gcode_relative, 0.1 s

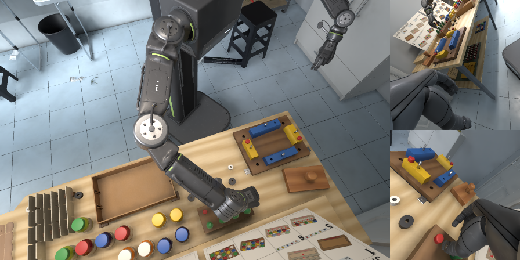R 554 -364 61, 0 0 -100, 48 88 0, 18, tips 13 18 104, 13 61 106, 5 36 62, -8 33 55, -18 32 50. L 459 380 75, 0 1 -100, -25 97 1, 50, tips 13 -8 105, 20 -71 105, 5 -70 106, -8 -34 55, -18 -33 50. Base. Camera 497 -561 845, -29 33 -90, 76 65 -1

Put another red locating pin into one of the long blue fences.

T1 G91 G1 X0.0 Y-0.3 Z-1.4 A0.0 B0.0 C1.5 S17.9
T2 G91 G1 X0.0 Y0.0 Z0.0 A0.0 B0.0 C0.0 S50.6
